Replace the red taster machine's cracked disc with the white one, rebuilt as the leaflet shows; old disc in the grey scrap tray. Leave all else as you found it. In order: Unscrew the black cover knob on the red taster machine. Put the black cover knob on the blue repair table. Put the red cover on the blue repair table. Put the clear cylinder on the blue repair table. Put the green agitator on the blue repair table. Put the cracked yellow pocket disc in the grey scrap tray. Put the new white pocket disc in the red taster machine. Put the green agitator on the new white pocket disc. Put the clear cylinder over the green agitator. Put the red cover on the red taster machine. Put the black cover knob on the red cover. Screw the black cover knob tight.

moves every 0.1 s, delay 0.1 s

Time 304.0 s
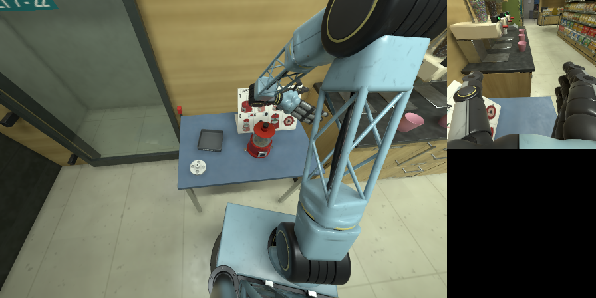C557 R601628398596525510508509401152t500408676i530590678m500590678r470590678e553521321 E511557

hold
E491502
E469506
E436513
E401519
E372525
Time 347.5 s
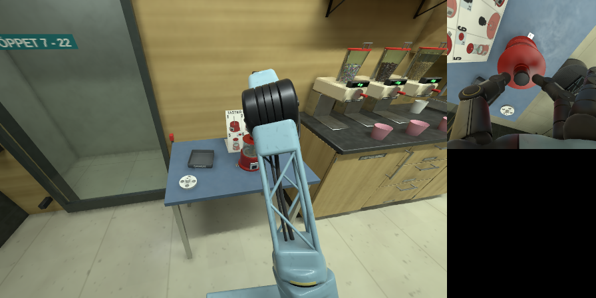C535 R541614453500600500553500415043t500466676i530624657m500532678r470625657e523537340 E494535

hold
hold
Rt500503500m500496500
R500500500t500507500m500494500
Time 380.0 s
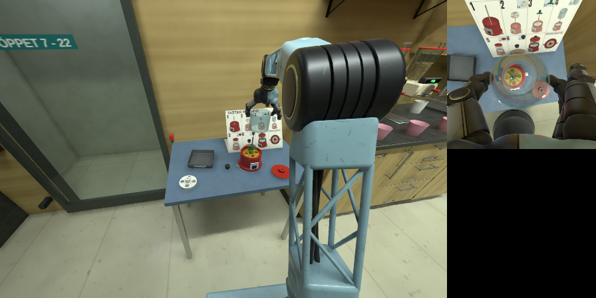C535 R551587455504589545600496499109t500430676i530603674m500562678r470595676e535517309 E494535

R549519514501505500500
R547522512501504500500
R546526511501504500500
R544529512500505500500
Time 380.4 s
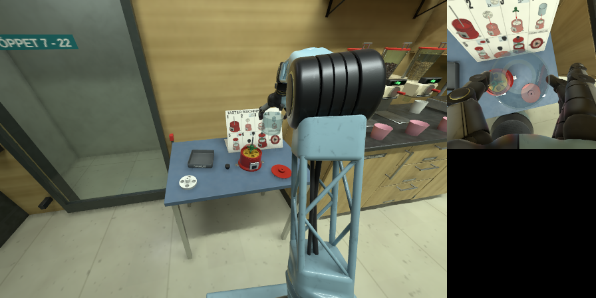C535 R571595461506589545600496493109t500430676i530603674m500562678r470595676e539520317 E494535

R541533512500505500500
R539535511500505500500
R537538509501505499500
R533541508501505499500
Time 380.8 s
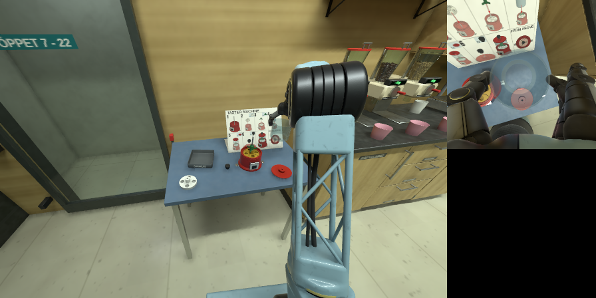C535 R588609466509589544599497486109t500430676i530603674m500562678r470595676e544526327 E494535

R529544508501505500500
R525546507500505500500
R521548505500504500500
R514550503501504499500
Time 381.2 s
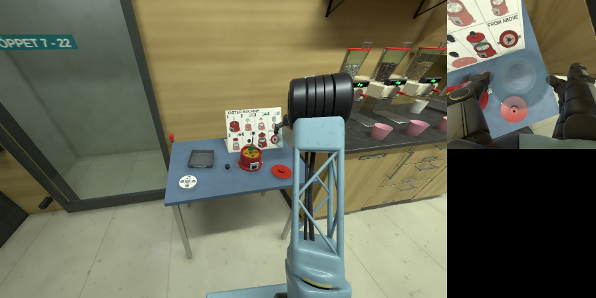C535 R600628469512589543598497479109t500430676i530603674m500562678r470595676e547532336 E494535

R510550502501505499500
R504544501
R501534500500502500500
R501522499
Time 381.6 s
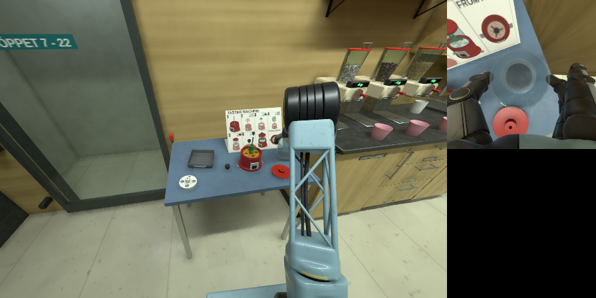C536 R604647470515589543597496474109t500430676i530603674m500562678r470595676e549538344 E494535

R500513499
hold
R499502499
hold
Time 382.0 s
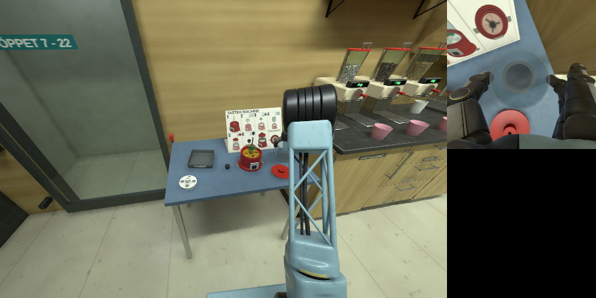C535 R604652470515589543596496474109t500430676i530603674m500562678r470595676e549540346 E494535

hold
Rt500509501i500503498m500487501
R500501500t500499500i500501500m500500501
R500500500m500501500
Rt500499500
R500499500500499500500m500500499
R500498500t500498500m500501500r500502499
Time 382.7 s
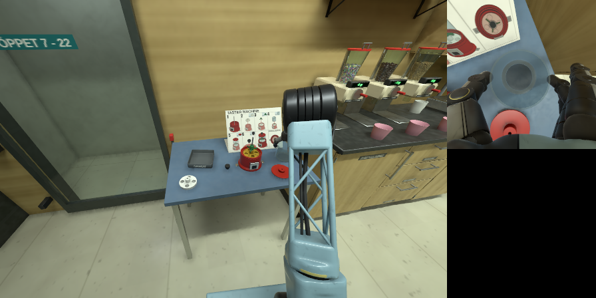C535 R604652470515589543596496474113t500428676i530603673m500565678r470595676e549540346 E494535

Rt500495501i500501500m500504500r500504498
R500497500t500495501m500505500
R500493500t500495500i500507495m500505500r500510495
R500487499t500496500i500512491m500506500r500517490
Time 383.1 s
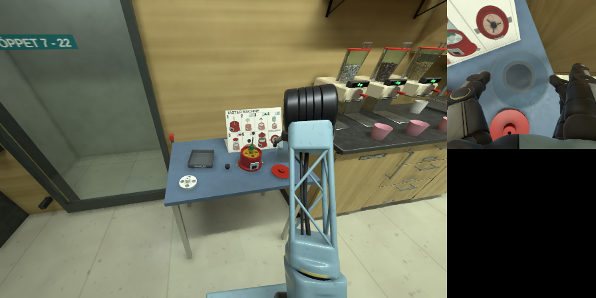C535 R604651470515589543597496474121t500424677i530603673m500568678r470598674e549540346 E494535

R500476500i500512492m500505500r500520488
R500467500i500518487m500504500r500517488
R500461500t500500499r500511491
R499462500t500501500i500507494r500505495
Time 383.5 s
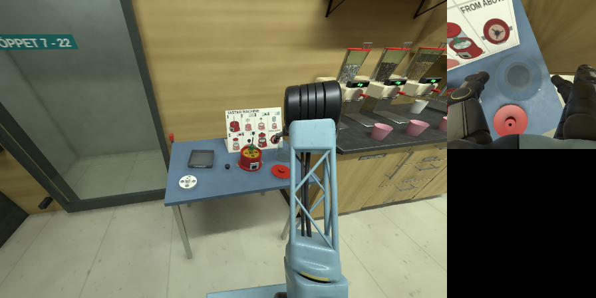C535 R604640470515589543597496474130t500421676i530616665m500574678r470620662e549537343 E494535

R500472501t500502500i500505496
R500482501t500503500i500505496r500505496
R501492500i500508493
Ri500505496r500505496
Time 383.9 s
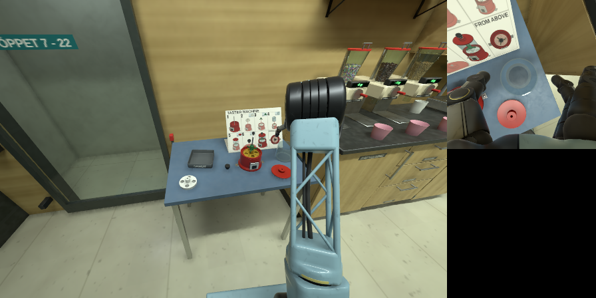C535 R603630470515589543597496474128t500423676i530621660m500574678r470619662e548534340 E494535

Rr500504496
hold
R499499500m500499500
R497493499t500504500m500495500
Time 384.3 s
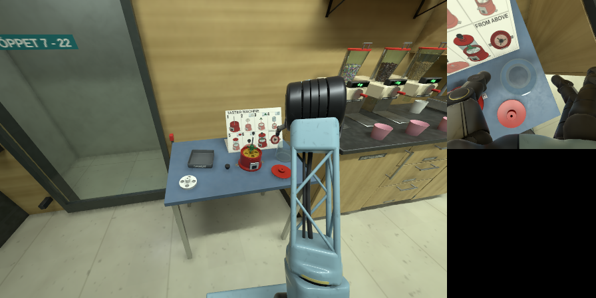C535 R604630470515589543597496474127t500424676i530624657m500574678r470621660e548534339 E494535

R492486498t500507500m500492500
R479478494500499500500t500510500m500489500
R466474491t500509500m500489500
R456473488500499499500t500507500m500488500
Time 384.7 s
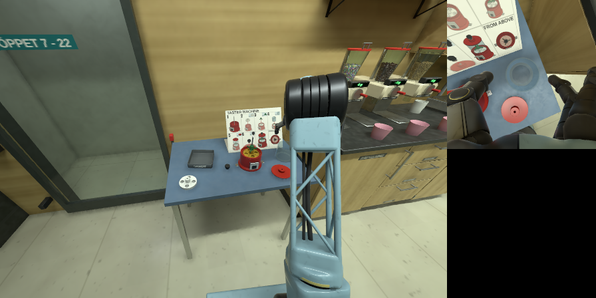C536 R598624468514589543597497475111t500431676i530625657m500565678r470620661e546532337 E494535

R453476487t500506500m500488500
R451480486499499500500t500506500m500488500
R450481486499499500500t500507499m500488500
R449484486499499500500t500508499m500488500
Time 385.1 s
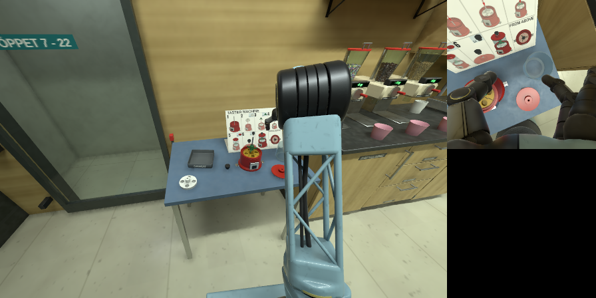C535 R579614463514589543597496476091t500437676i530625657m500551678r470620661e537526327 E494535

R448486486499499500500t500509500m500488500
R448488486499499500500t500509500m500488500
R448491486t500509500m500488500
R449497486500498499500t500510500m500495500
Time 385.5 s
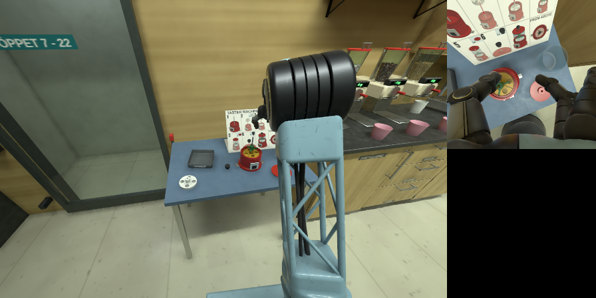C535 R557608457514589543597496477068t500446676i530625657m500538678r470620661e529521317 E494535

R455503488t500511500m500495500
R470513491499499500500t500512500m500497500
R485524496t500512500
R496539499t500508500m500499500
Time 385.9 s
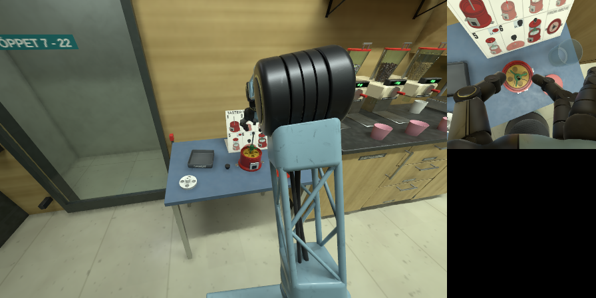C535 R542611453514589543598495479050t500458676i530625657m500531678r470620661e524519312 E494535

R499547500t500503499i500498501m500493498r500503497
R500550499t500501500i500500499m500499500r500504496
R500545499t500504500i500501499
R500532499t500503500i500501499m500498500
